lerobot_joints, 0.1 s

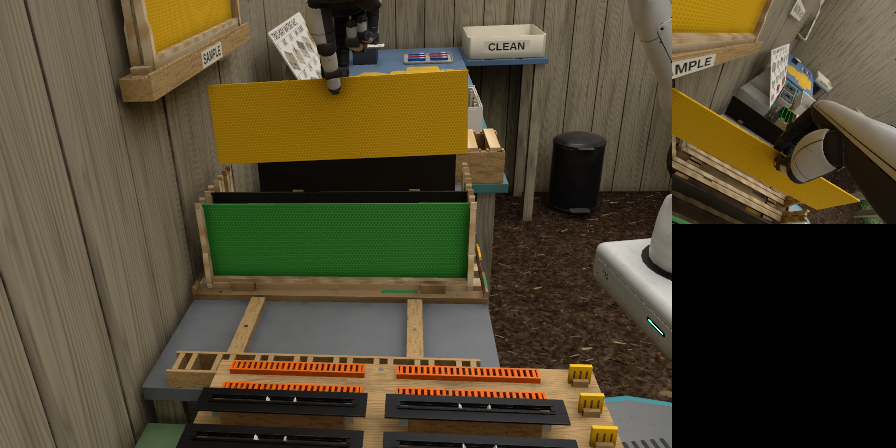R joints 2 24 62 -86 124 51, 636 -176 325, -3 -10 -99, -19 -98 10, 0, tips 21 56 176, 34 75 178, 9 76 177, -14 60 80, -31 59 73. Torso joints 402. Base. Camera 703 847 537, -5 -91 -42, -100 8 -5
{"j1.pos": 1.7, "j2.pos": 24.2, "j3.pos": 62.2, "j4.pos": -85.9, "j5.pos": 124.0, "j6.pos": 50.9, "grip.pos": 0, "thumb_x.pos": 21.1, "thumb_y.pos": 56.3, "thumb_z.pos": 175.5, "index_x.pos": 33.5, "index_y.pos": 75.1, "index_z.pos": 177.9, "middle_x.pos": 9.2, "middle_y.pos": 76.0, "middle_z.pos": 177.2, "ring_x.pos": -14.0, "ring_y.pos": 60.4, "ring_z.pos": 79.9, "little_x.pos": -30.8, "little_y.pos": 59.3, "little_z.pos": 72.6, "t1.pos": 402.4, "forward.pos": 0.0, "left.pos": 0.0, "turn_left.pos": 0.0}

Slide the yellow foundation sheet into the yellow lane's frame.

{"j1.pos": 0.2, "j2.pos": 24.9, "j3.pos": 62.2, "j4.pos": -85.8, "j5.pos": 125.0, "j6.pos": 51.7, "grip.pos": 0, "thumb_x.pos": 23.1, "thumb_y.pos": 72.2, "thumb_z.pos": 169.4, "index_x.pos": 32.0, "index_y.pos": 67.4, "index_z.pos": 174.7, "middle_x.pos": 8.2, "middle_y.pos": 69.9, "middle_z.pos": 174.2, "ring_x.pos": -14.3, "ring_y.pos": 60.8, "ring_z.pos": 79.7, "little_x.pos": -29.8, "little_y.pos": 58.7, "little_z.pos": 73.2, "t1.pos": 402.4, "forward.pos": 0.1, "left.pos": 0.1, "turn_left.pos": 0.0}
